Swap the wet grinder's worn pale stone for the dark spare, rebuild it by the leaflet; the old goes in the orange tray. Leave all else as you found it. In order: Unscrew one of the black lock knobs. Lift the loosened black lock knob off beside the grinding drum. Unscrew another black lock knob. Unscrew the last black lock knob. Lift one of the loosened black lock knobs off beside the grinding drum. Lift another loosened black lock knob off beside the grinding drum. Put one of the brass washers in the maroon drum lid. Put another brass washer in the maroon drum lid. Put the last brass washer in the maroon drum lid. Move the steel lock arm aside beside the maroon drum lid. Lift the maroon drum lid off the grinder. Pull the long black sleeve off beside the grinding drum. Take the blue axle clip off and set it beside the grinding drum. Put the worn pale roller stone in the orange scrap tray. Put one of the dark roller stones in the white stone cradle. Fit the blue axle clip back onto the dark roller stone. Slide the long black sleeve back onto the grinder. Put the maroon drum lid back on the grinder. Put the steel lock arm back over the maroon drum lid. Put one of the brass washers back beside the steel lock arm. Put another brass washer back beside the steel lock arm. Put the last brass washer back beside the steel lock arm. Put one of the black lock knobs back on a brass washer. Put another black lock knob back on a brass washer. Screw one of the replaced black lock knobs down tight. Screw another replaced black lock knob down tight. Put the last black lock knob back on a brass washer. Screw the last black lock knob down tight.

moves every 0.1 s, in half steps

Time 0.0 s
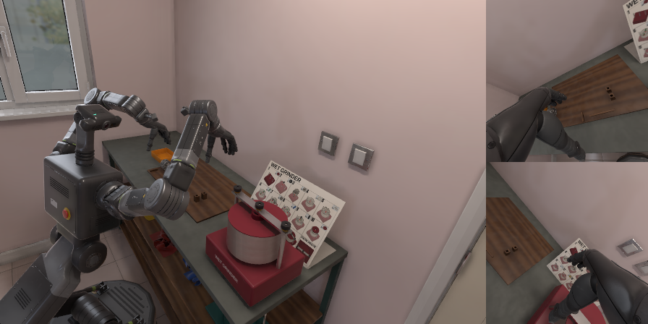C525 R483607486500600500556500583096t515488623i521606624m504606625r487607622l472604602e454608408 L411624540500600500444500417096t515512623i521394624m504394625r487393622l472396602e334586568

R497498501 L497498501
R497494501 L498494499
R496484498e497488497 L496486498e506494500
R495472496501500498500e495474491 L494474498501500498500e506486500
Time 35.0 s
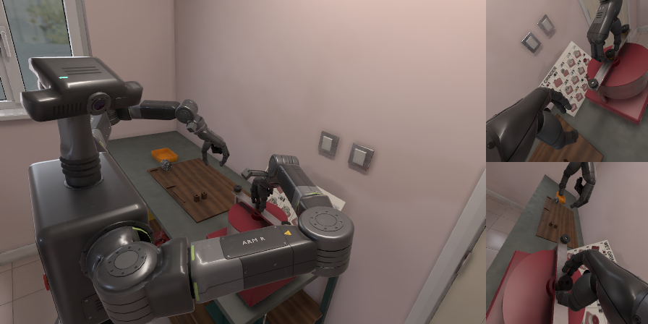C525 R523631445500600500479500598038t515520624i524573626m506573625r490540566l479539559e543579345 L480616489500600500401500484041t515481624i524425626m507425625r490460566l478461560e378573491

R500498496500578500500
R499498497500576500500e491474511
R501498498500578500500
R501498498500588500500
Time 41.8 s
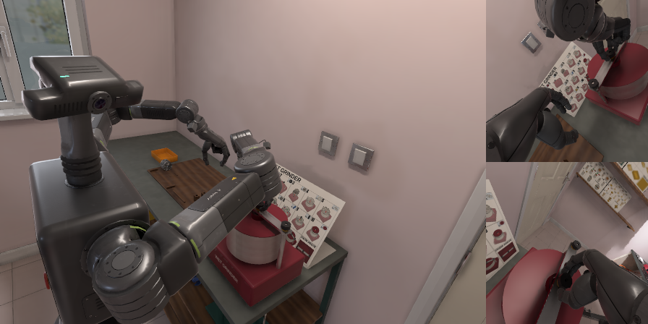C525 R524630445500600500561500420028t515526624i524568625m507569625r490540566l479539559e514573388 L480616490500600500401500484041t515481624i524425626m507425625r490460566l478461560e378573491

Rt500505499i499496499m500495499
R500496496500500500500t501513496i499490498m499490497r500500497l500501498
Rt501520494i498486497m499487496l501500497
R499498497t502520493i498488497m499489496r500500497
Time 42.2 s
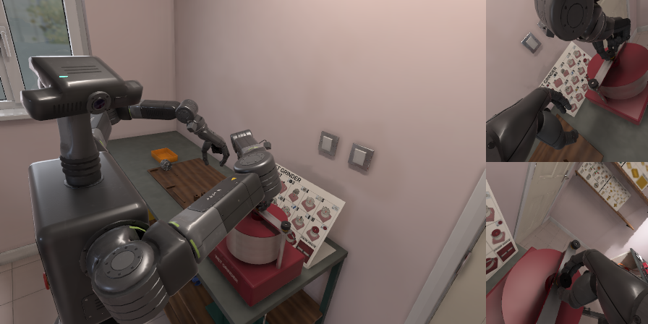C525 R523630445500600500560500420024t515528624i524567625m506567625r490540564l479539558e514574388 L480616489500600500401500484041t515481624i524425626m507425625r490460566l478461560e378573491

R499498497500480500500t501514496i499492498m500493498r500500497l501501497
R499498497500436500500i499492498r500500497l500500497e536504469
R499496497502402501500t501514496i499491498m500492498
R501496498502392501500t501517495i498489497m500491497r500500497l500500498e552472437
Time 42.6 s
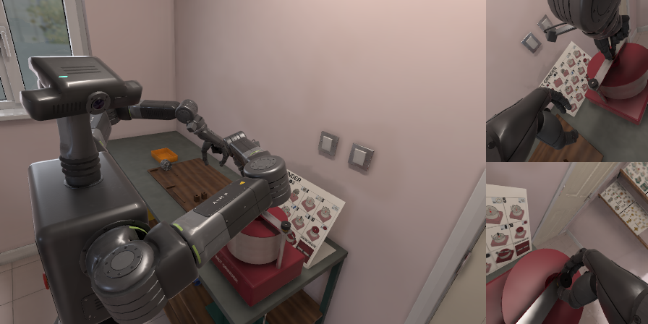C525 R523630445500600500588500452024t515528624i524568625m506567625r490540560l479539554e521573381 L480616489500600500401500484041t515481624i524425626m507425625r490460566l478461560e378573491

R501498498502390501500t502519494i498488497m500490496l500501498
R498498499502390501500t502520494m500490496r500501497
R498498499500390500500l500501498
R498498499500390500500t502518495i499489497m500491497
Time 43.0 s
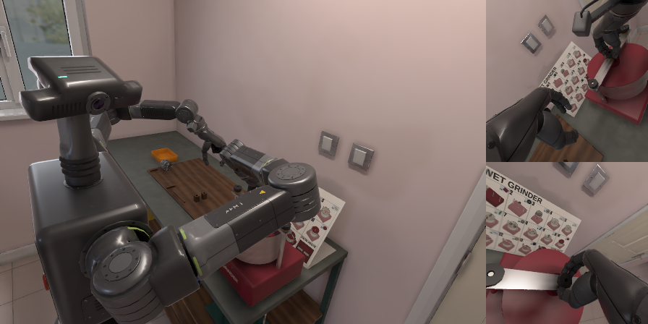C525 R524630444500600500594500533024t515528624i523567625m506566625r490541557l479540552e533569365 L480616489500600500401500484041t515481624i524425626m507425625r490460566l478461560e378573491

R497498501502392501500t502521494i499488497m500490497r499501499l500501499
R496498500502392501500t502519494i499490497m500491497e539524421
R496498500502398501500t503521493i499489497m500490496r500502499l500501499
R494498500501408503500
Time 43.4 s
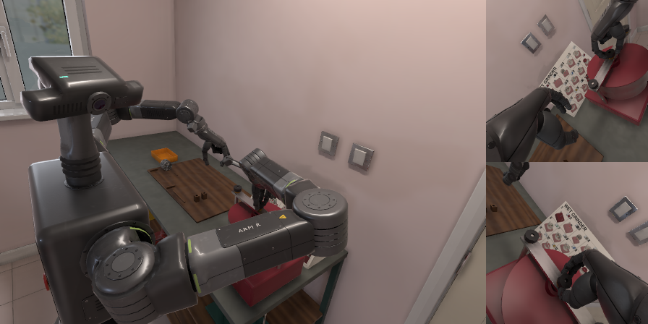C525 R524630445500600500542500591024t514527624i523566625m506566625r490542556l478541551e541574348 L480616489500600500401500484041t515481624i524425626m507425625r490460566l478461560e378573491

R494498500501418503500t503522493i499490497m500491496r500502499
R494498500502420501500
R494498500502422501500
R494498500499422502500e499532519
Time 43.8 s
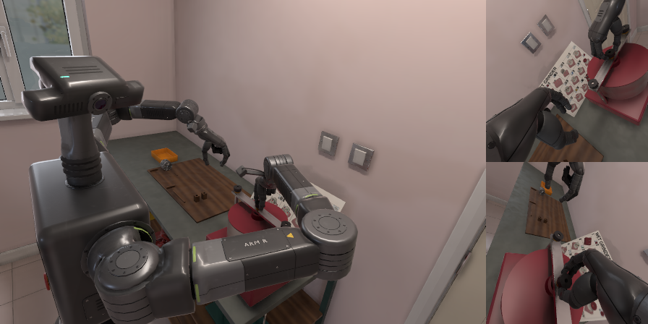C525 R524630445500600500482500598024t514527624i524566625m506565625r490543556l478542550e543582344 L480616489500600500401500484041t515481624i524425626m507425625r490460566l478461560e378573491

R494498500499416502500
R492498499499410502500e488538549
R493498497499406502500e478528569
R493498497499396502500e464516589
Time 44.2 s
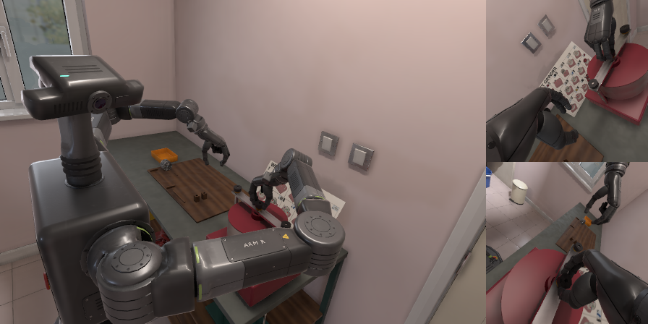C525 R524630445500600500433500574024t515527624i524566625m506565625r490543556l478542550e541589354 L480616489500600500401500484041t515481624i524425626m507425625r490460566l478461560e378573491

R493498497499390502500e447508608
R493498497500390500500e432496619
R493498497498406499500t501513496i499494498m500495498e426490606
R493498495497446501500t500502500i500499500m500499500e450492564
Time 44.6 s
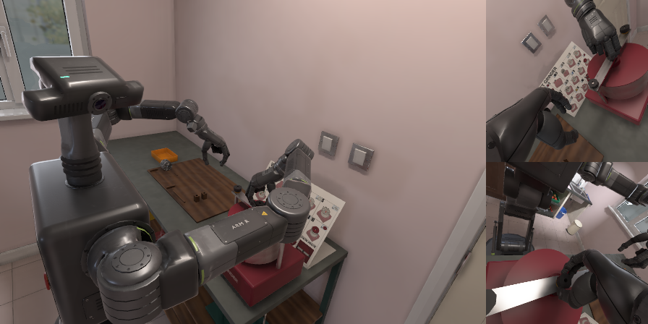C525 R524630445500600502400500504024t516527624i524566625m506565625r490543556l478542550e528589376 L480616489500600500401500484041t515481624i524425626m507425625r490460566l478461560e378573491

R494498493497482501500t499499500i500501500m500501500
Rt498499500i500502500m500503500
R498498495498518499500t498500499i500503500m500504500
R497498497498560499500t499499499i500503500m500504500
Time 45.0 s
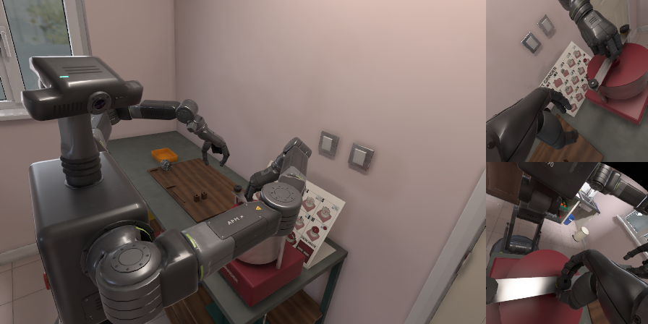C525 R524630445500600501400500491029t515523624i524568625m506566624r490543556l478542550e527589377 L480616489500600500401500484041t515481624i524425626m507425625r490460566l478461560e378573491

R500498496497594501500t500497499i500504500m500505500r500498502l500499502e565510399
R501498492499608502500t501497500i500504500m500505500r500499504l501498505
R499496493501610503500r500498507l500499504
R497496497502602501500t500499501m500502501l501499506e533470414 Le500498500
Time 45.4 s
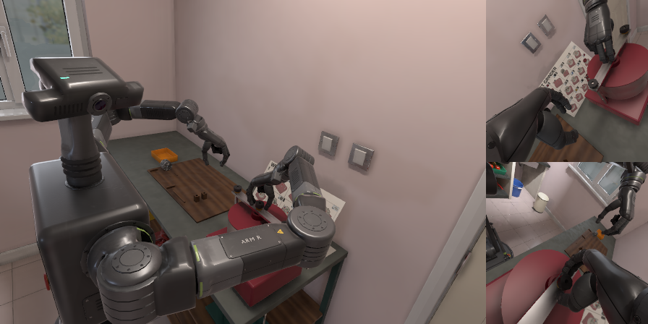C525 R524630445500600500423500564038t515520624i524573625m506573625r490542560l478540554e540590356 L480616489500600500401500484041t515481624i524425626m507425625r490460566l478461560e378573491

R496496498500596500500r500500504
R499496497500586500500t500501500r500500502l501499504e507442455
R499498497502578501500t500501500r500500502l500500502
R499498497502578501500
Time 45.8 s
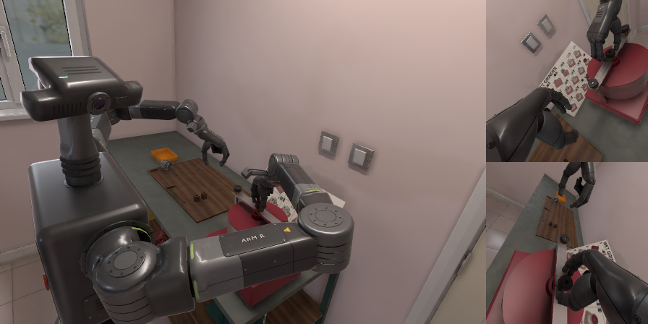C525 R523630445500600500479500598038t515520624i524573625m506573625r490541564l479539559e543578345 L480616489500600500401500484041t515481624i524425626m507425625r490460566l478461560e378573491

R500498496502576501500r500500502l500500501
R500496496500576500500r500499501e489472515
R499498497499580502500r500499501
R498498499499588502500
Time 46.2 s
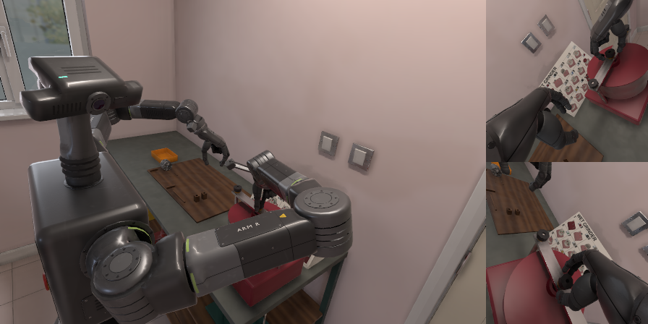C525 R523630445499600500537500593038t515520624i524573625m506573625r490540566l479539560e540570347 L480616489500600500401500484041t515481624i524425626m507425625r490460566l478461560e378573491

R501498498500596500500
R501496498498604499500e457470578
R501498498498610499500
R499496497498610499500
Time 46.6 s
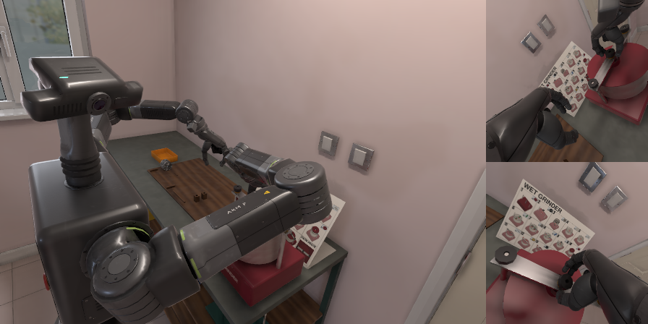C525 R524630445499600501591501541038t515520624i524573625m506573625r490540566l479539560e532565363 L480616489500600500401500484041t515481624i524425626m507425625r490460566l478461560e378573491

R498498495498610499500t500502500i500499500m500497500e445506588
R498498495498612499500t500505500i500496500m500495500
R499498497497612501500m500495500e453552578
R497498497497610501500t500504500i500496500m500495500
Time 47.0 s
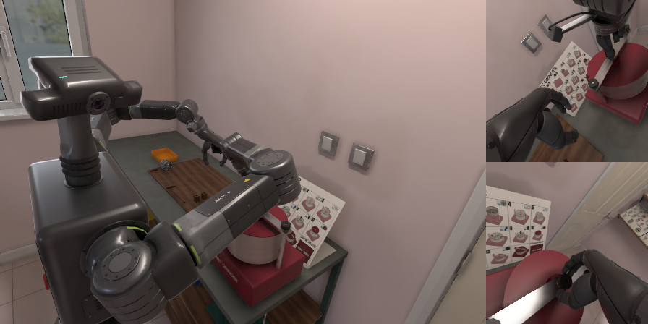C525 R524630445500600501592500460031t515524624i524570625m506570626r490540566l479539560e522570380 L480616489500600500401500484041t515481624i524425626m507425625r490460566l478461560e378573491

R496502494497606501500t500504500i500496500m500499499e440524562
R496500494499568502500t500504500i500496500
R497496497500524500500t500504500i500498500e479494515
Rm500498500
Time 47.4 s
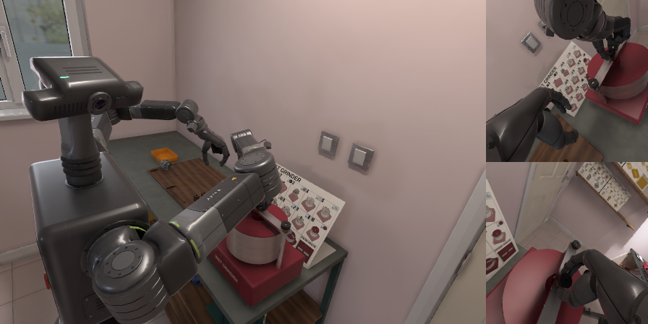C525 R524630445500600500560500420027t515527625i524568626m506569625r490540566l479539560e514573388 L480616490500600500401500484041t515481624i524425626m507425625r490460566l478461560e378573491

R498498495500494500500t501510497i499494498m500494498r500500498l500500498
R498498495499458502500t502519494i498490497m500490497r500500497l501500497e525508480
R498498495499416502500t502522492i498488496m500489496e551504456
R500498496502394501500i498487497r500500497l501501497
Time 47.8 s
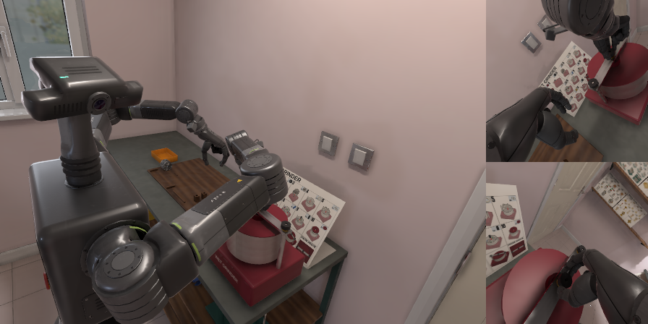C525 R523630445499600500582500443023t516529624i524568625m506567625r490540563l479539557e519573383 L480616490500600500401500484041t515481624i524425626m507425625r490460566l478461560e378573491

R499496497503390499500r500500497
R499496497502390501500l500500498
R499498497500392500500r500500497l500500498
R498498499500390500500t500518494i498489497m500491497l500500498
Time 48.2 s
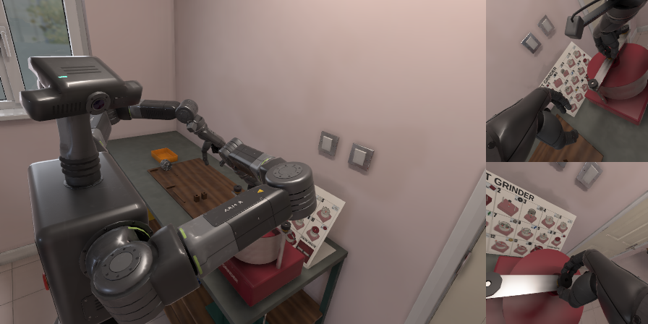C525 R524630445500600500597500523023t516529624i524567625m506567625r490540560l479540555e531570367 L480616489500600500401500484041t515481624i524425626m507425625r490460566l478461560e378573491

R498498499502390501500t501517495i498490497m500492498r500501497l500501498
R498498499501390503500t501514496i498492498m500493498l500501498
R498498499502396501500t502515496r500501498l500501498e532522427
R496498498502406501500e518502447
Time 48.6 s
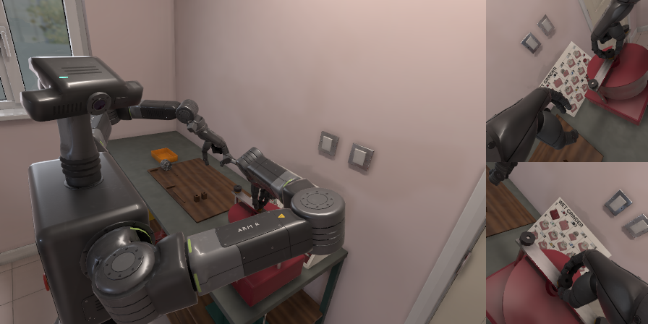C525 R524630445500600500550500587024t514528624i524566625m506567625r490541557l479541552e541574350 L480616489500600500401500484041t515481624i524425626m507425625r490460566l478461560e378573491

R496498498502414501500t503517495r499501499l500501499e509492463
R496498498502420501500t503519494i499491497m500492497
R496498498502422501500t503521493i499490497m500491497r499501499
R496498500500422500500t504523493r500502499
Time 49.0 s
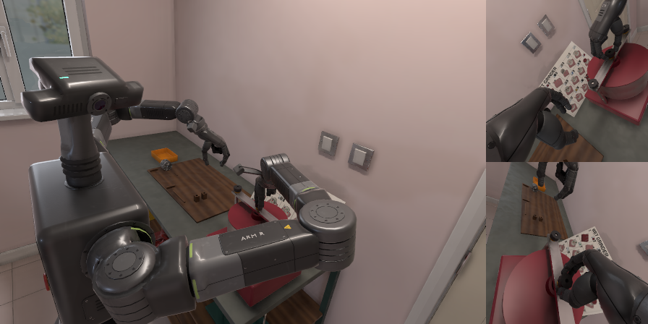C525 R524630445500600500490500600023t514528624i524566625m506567625r490542556l478542551e543577344 L480616489500600500401500484041t515481624i524425626m507425625r490460566l478461560e378573491

R496498500500422500500
R496498500500416500500
R496498500500408500500
R494498498500402500500e474528578
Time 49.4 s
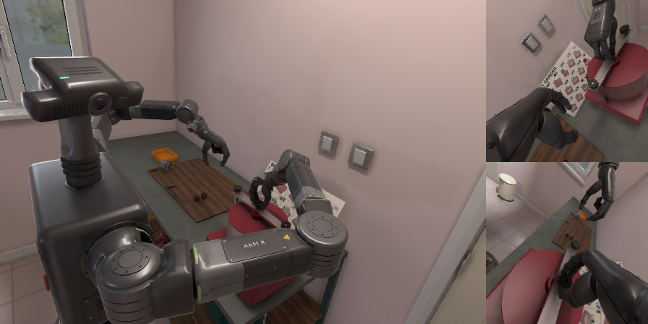C525 R524630445500600500441500580023t515528624i524566625m506566625r490543556l478542551e542588352 L480616489500600500401500484041t515481624i524425626m507425625r490460566l478461560e378573491

R494498498499394502500
R494498500499390502500
R494498498500392500500e424488618 Le502500501
R493496497498422499500
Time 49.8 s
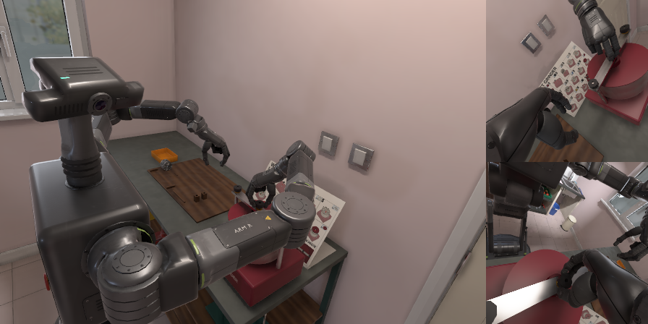C525 R524630445499600501400499504023t516528624i524566625m506566625r490543556l478542551e530589374 L480616489500600500401500484041t515481624i524425626m507425625r490460566l478461560e378573491

R493490497498468499500
R493488495t500523492i498490497m500493498
R496486494
R495488496
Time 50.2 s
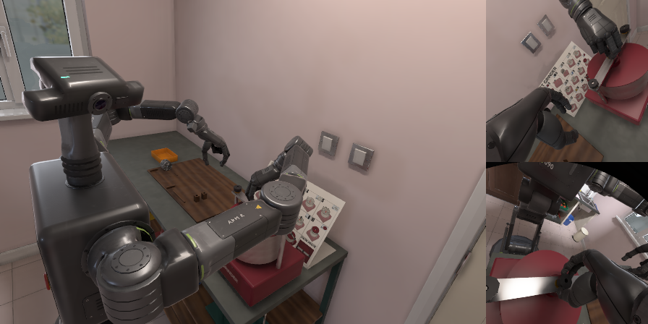C525 R524628445499600501400499490023t516528624i524566625m506566625r490543556l478542551e526587378 L480616489500600500401500484041t515481624i524425626m507425625r490460566l478461560e378573491

hold
hold
hold
R494474493
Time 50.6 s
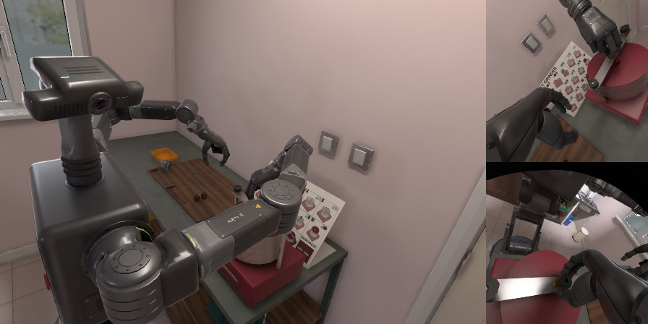C525 R524628445499600501400499490023t516528624i524566625m506566625r490543556l478542551e526587379 L480616489500600500401500484041t515481624i524425626m507425625r490460566l478461560e378573491

R495456491498504499500
R497464481498530499500t500519494i498491497m500493497
R500484468498558499500t501514496i498492498m500494498e564502412
R502496458499574502500t501516495i498491497m500493497e570502388
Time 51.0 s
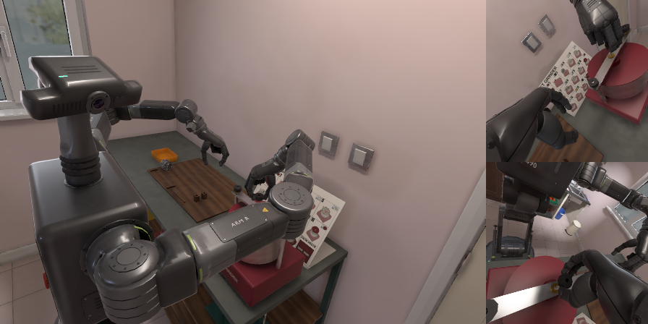C525 R523621443500600500401500512023t514529624i524567625m506568625r490543556l478542551e533585369 L479616490500600500401500484041t515481624i524425626m507425625r490460566l478461560e378573491

R501500455499582502500t502518494i498490497m500491497e559502382
R499502454499586502500t503521493i498488497m500490496
R496498457500586500500
R495500459500584500500
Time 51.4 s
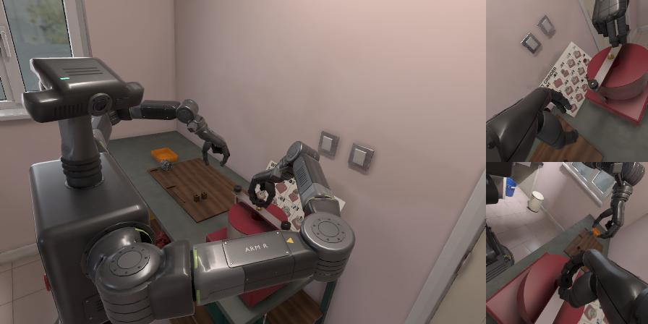C525 R523622433500600500427500568023t514529624i524567625m506567625r490543556l478542551e544584343 L480616489500600500401500484041t515481624i524425626m507425625r490460566l478461560e378573491

R495500459500584500500e511468405
R498502458499582502500e502460421
R500500459501582503500e496456431
R499500461502582501500
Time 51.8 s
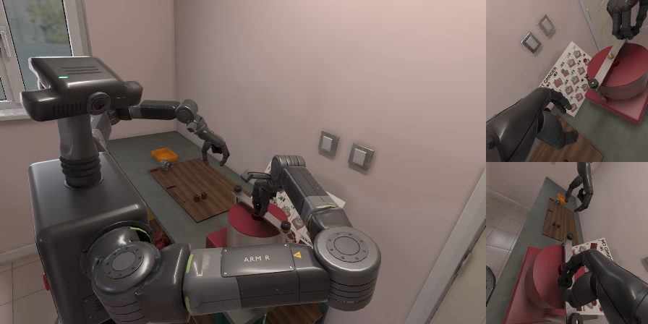C525 R523623425500600500481500598023t514529624i524567625m506567625r490543556l478542551e545576325 L480616489500600500401500484041t515481624i524425626m507425625r490460566l478461560e378573491

R497500460500580500500
R497500460499580502500
R498500462499584502500
R499500461500586500500
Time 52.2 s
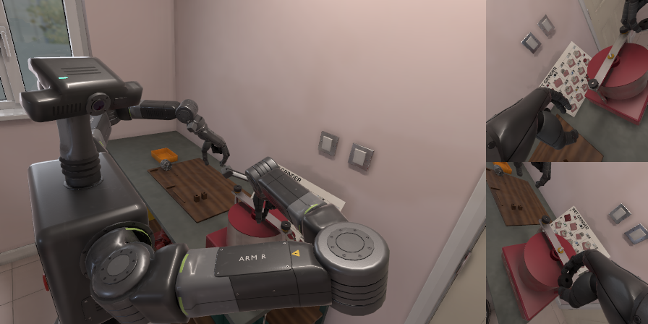C525 R522623417499600500541500591023t514529624i524567625m506567625r490543556l478542551e543570320 L480616489500600500401500484041t515481624i524425626m507425625r490460566l478461560e378573491

R497500460498586499500e492466531
R497500460497584501500e489464543
R497500460498586499500e487466553
R499510465498576499500
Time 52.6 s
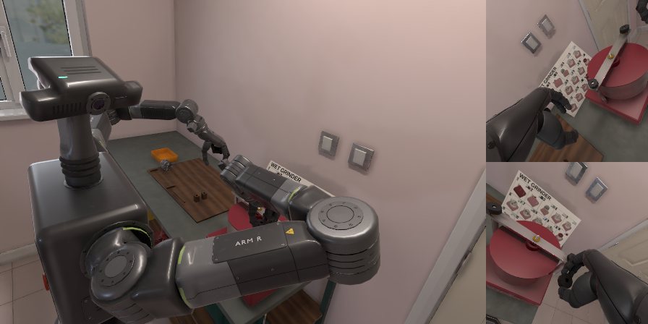C525 R522623408499600501588500548023t514529624i524567625m506567625r490543556l478542551e541563328 L480616489500600500401500484041t515481624i524425626m507425625r490460566l478461560e378573491

R499528471497556501500
R499552480497536501500
R499580491t503518495i498490497m500492498
R500598496498504499500t503514496i499491497m500494498e510546534
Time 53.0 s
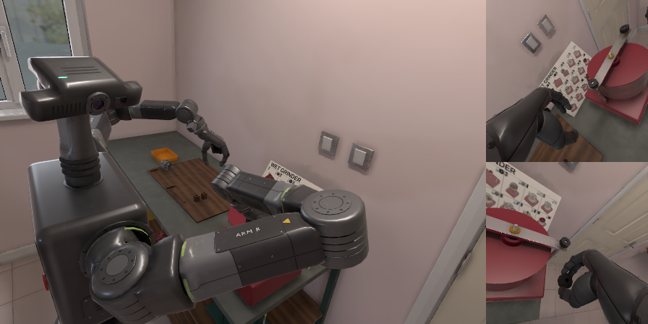C525 R522635404500600500598500521023t514529624i524567625m506567625r490543556l478542551e542567336 L480616489500600500401500484041t515481624i524425626m507425625r490460566l478461560e378573491

R499602497t503515496m500493498
R499604497t502518495i498489497m500492497
R499600497t502520494m500491497
R497592497t502522493i498488497e503558525
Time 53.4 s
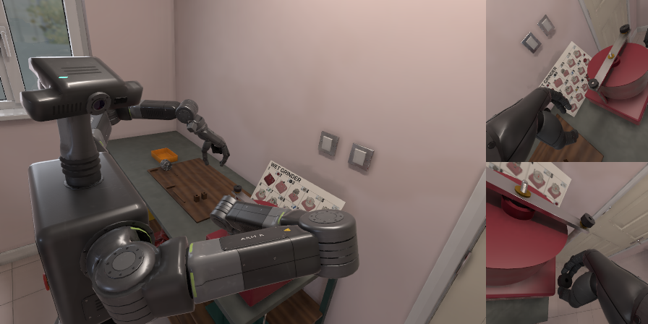C525 R522658405500600500598500521023t515529624i524567625m506567625r490543556l478542551e544580342 L480616489500600500401500484041t515481624i524425626m507425625r490460566l478461560e378573491

R497574497t502521493e501544520
R499556497e502534512
R499536497e502522505
R499520497t501511497i499494498m500495498e500512504
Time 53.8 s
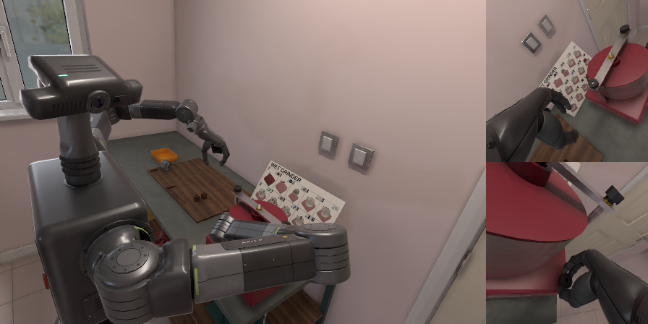C525 R522671405500600500598500521023t515529624i524567625m506567625r490543556l478542551e543588346 L480616489500600500401500484041t515481624i524425626m507425625r490460566l478461560e378573491

R500506496500502500500t501500500i499500500m500499500
Rt500499500i500501500m500501500
R501498498502502501500t500499500i500502500m500502500
Rt500499500i500502500m500503500
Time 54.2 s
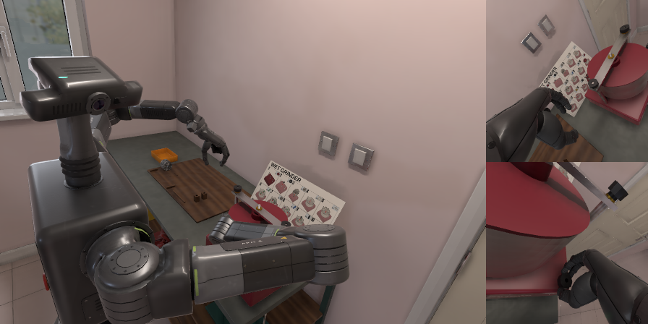C525 R522672405500600500598500520027t515527624i524569625m505569625r490543556l478542551e543589346 L480616489500600500401500484041t515481624i524425626m507425625r490460566l478461560e378573491

R500498496500500500500t500498500i500503500m500503500
Rt500490500i500508500m500508500r500498504l501498502
R499498497t500491500i500507500m500506500r500499503l501498503
R499494497t500497500i500501500m501501500r500498507l501498506 L502498494500508500500
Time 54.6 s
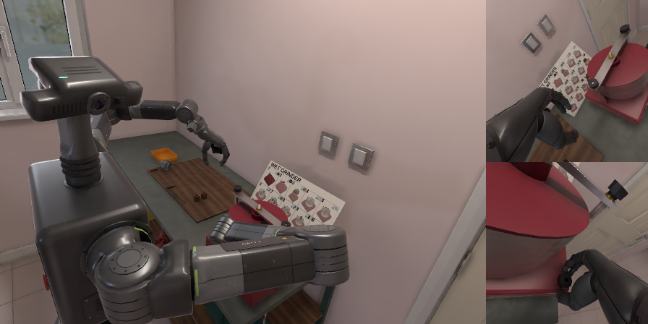C525 R522672404500600500598500520041t515520624i524576625m506575625r490542558l479540553e543589346 L480616489500600500401500484041t515481624i524425626m507425625r490460566l478461560e378573491

R499476497t500499500i499499500m501499500r500500504l500499505 L516498483500540500500
R501454498r500500504l500499503 L528500473500570500500
R501426498r500500502l500500502e500452485 L534500469500584500500e555502509
R502406496r500500502l500500502e498436480 L534500469500588500500e572502508
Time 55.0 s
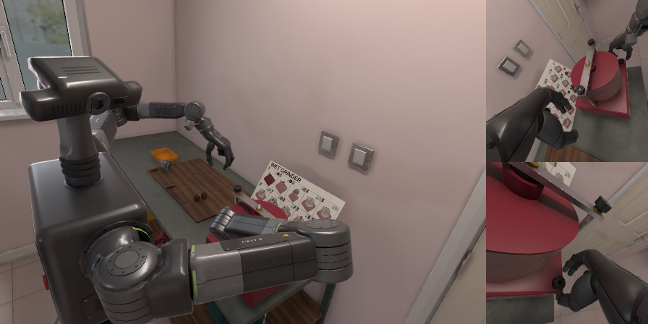C525 R522663405500600500598500520040t515519624i523574625m506574625r490541563l479539558e544583344 L485616485499600500404499528041t515481624i524425626m507425625r490460566l478461560e386574493

R502392496e495432474 L535500467500588500500e582510506
R499390497r500499501e492436473 L535502467501588498500e594512502
R499388497r500499501e490438472 L535500467501590498500e604510495
R501390498e487442473 L534500469500590500500e612508485
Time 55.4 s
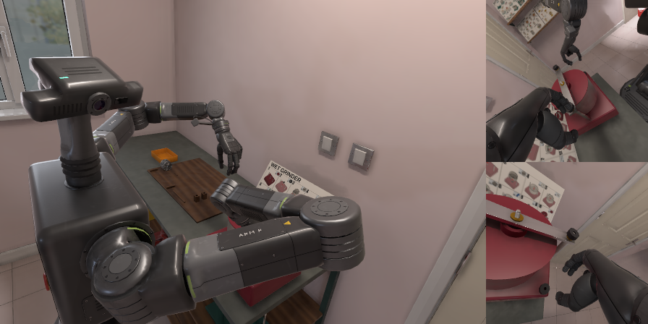C525 R522639405500600500598500520041t515519624i523574625m506574625r490541565l478539559e542569338 L493617479500600500443500582041t515481624i524425626m507425625r490460566l478461560e406576493

R504400500500502500500r500500501e486448477 L534502469500588500500e616506476
R511418505500512500500r500500501e486458492 L535502467500588500500e615506461
R527446518500544500500e483470532 L535500467500588500500e619504452
R544472531499574502500e468458567 L531506472500582500500e607504444
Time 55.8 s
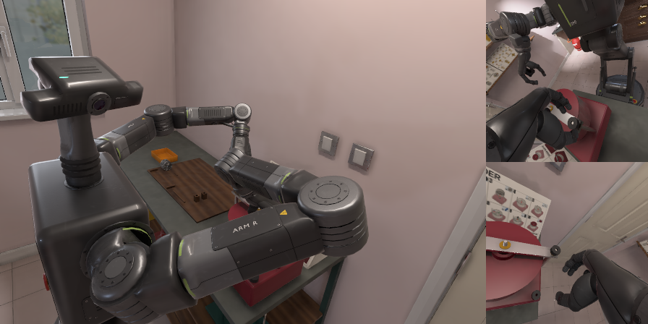C525 R525621406500600501600500505041t515519624i523574625m506574625r490540566l478539559e539559337 L501617472500600499507501600041t515481624i524425626m507425625r490460566l478461560e431577486

R553486539497586501500e454448581 L521522480502558501500
R554488542498588499500e448456585 L509532489502534501500
R552486543499588497500e459488585 L499520497
R549490539501582498500e474518578 L496504498
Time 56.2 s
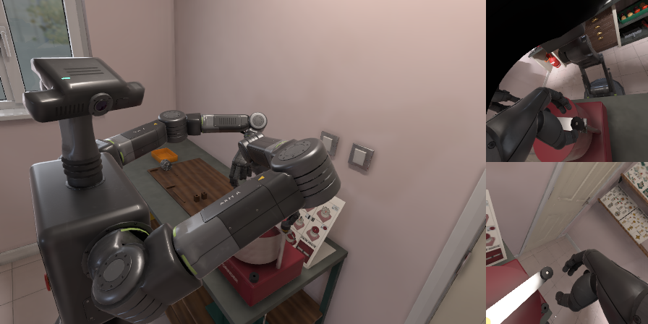C525 R538619416499600500582501442041t515519624i523574625m507574625r490540566l478539559e529551355 L504623469500600500536501593041t515481624i524425626m507425625r490460566l478461560e442579480

R535512525501558498500e489532558
R523528512501532498500e497530538
R510520502501514498500
hold
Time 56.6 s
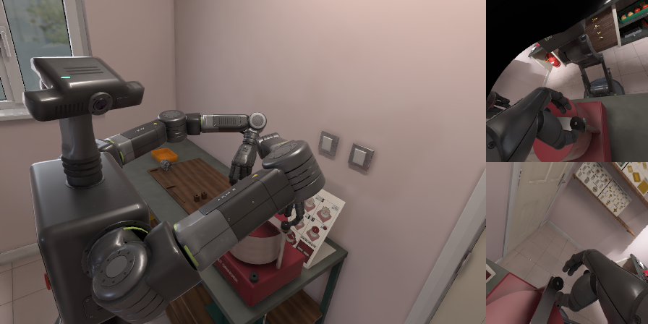C525 R543623420499600500561500421041t515519624i523574625m506574625r490540566l478539559e527557364 L504623469500600500536500593041t515481624i524425626m507425625r490460566l478461560e442579480

hold
R498498499
hold
hold
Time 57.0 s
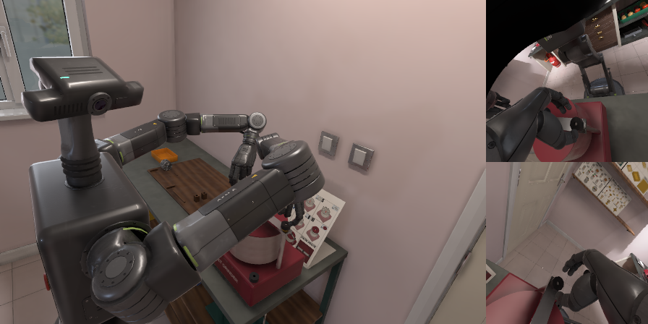C525 R543623420500600500561500420041t515519624i523574625m506574625r490540566l478539559e527557364 L504623469500600500535500594041t515481624i524425626m507425625r490460566l478461560e442579480

L500500500
R498500499
R498498499
hold
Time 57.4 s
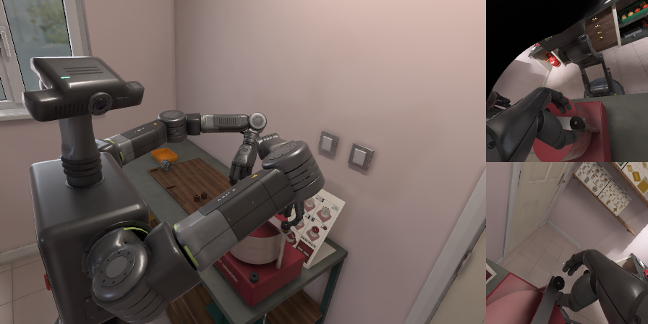C525 R543623420500600500561500421041t515519624i523574625m506574625r490540566l478539559e527557364 L504623470500600500536500593041t515481624i524425626m507425625r490460566l478461560e442579480

hold
R499502497 L499500497
R499518497 L498516499501502498500
R499534497 L499534502
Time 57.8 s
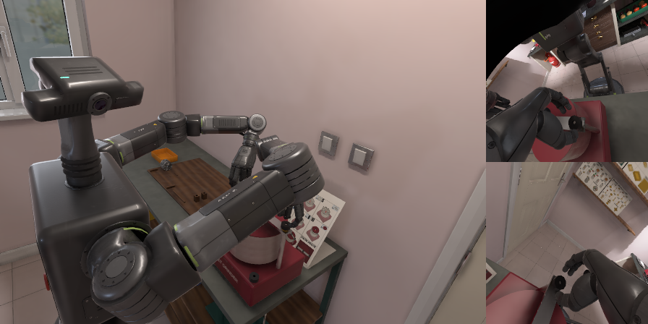C525 R543626420500600500561500421041t515519624i523574625m506574625r490540566l478539559e528558364 L504626470500600500536500593041t515481624i524425626m507425625r490460566l478461560e442580480

R499536497 L499536502
R499528497 L499528497
R499514497 L497514497
hold
